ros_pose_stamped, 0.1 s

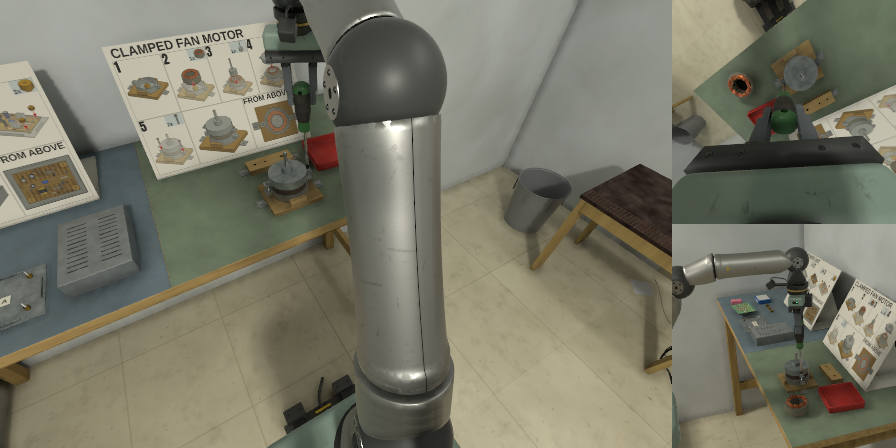R 571 -128 232, 1 0 -100, 45 89 0, 32. Base. Camera 1 112 540, 59 -33 -74, -48 -88 0
pose: {position: {x: 0.5709, y: -0.1280, z: 0.2323}, orientation: {x: 0.231, y: 0.973, z: 0.000, w: 0.003}}
gripper: {position: 0.0320}
base: {forward: 0.0000, left: 0.0000, turn_left: 0.000}

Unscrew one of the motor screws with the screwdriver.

pose: {position: {x: 0.5710, y: -0.1280, z: 0.2302}, orientation: {x: -0.016, y: 1.000, z: 0.001, w: 0.002}}
gripper: {position: 0.0243}
base: {forward: 0.0002, left: 0.0000, turn_left: 0.000}
